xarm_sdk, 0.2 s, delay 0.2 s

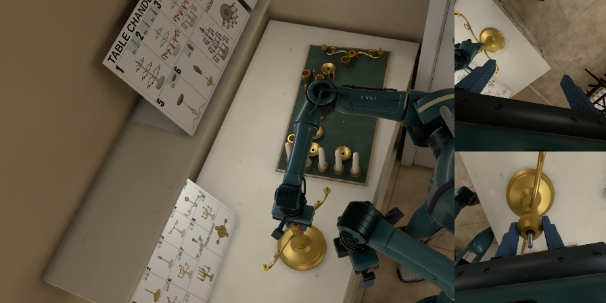R 496 -112 196, 0 0 -100, 86 -51 0, 39. L 399 122 520, 0 0 -100, 0 100 0, 110. Base. Camera 525 443 1626, 7 -52 -85, -95 22 -21
right.set_servo_cartesian([496.0, -112.2, 196.0, -180.0, 0.1, 59.6])
right.set_gripper_position(298)
left.set_servo_cartesian([398.6, 121.8, 519.5, -180.0, 0.0, -179.9])
left.set_gripper_position(850)
base.move(0.0, 0.0, 0.0)

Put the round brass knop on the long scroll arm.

right.set_servo_cartesian([495.9, -112.3, 181.1, -180.0, 0.0, 59.6])
right.set_gripper_position(2)
left.set_servo_cartesian([398.3, 121.9, 519.6, -180.0, 0.0, -179.9])
base.move(-0.1, 0.0, 0.0)
